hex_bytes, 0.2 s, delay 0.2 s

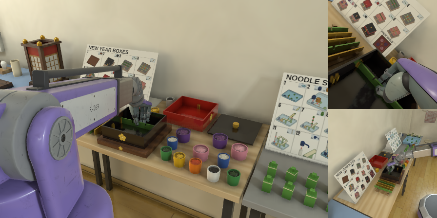R -110 565 1001, -2 100 -1, 24 2 97, 1, tips 16 39 122, 22 57 122, 4 54 123, -13 50 119, -27 52 107. Base. Camera 619, 0 45 89, 100 0 0

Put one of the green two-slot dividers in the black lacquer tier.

800800800800800800E878037C580480082E8037FE8368038008217FF802828810800800800
